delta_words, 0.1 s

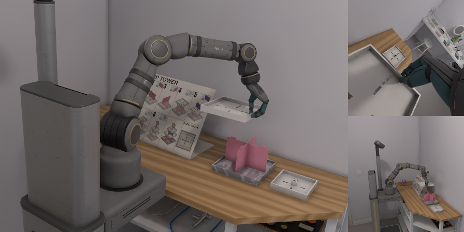R 307 474 1320, -21 96 19, 84 27 -47, 0, tips 13 34 104, 17 44 105, 4 44 104. Base. Camera 736, 2 36 93, 100 -6 0

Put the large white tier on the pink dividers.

R right 55 down 21 away 6 tipaway 1t505540472i499475484m501486491 B500500500
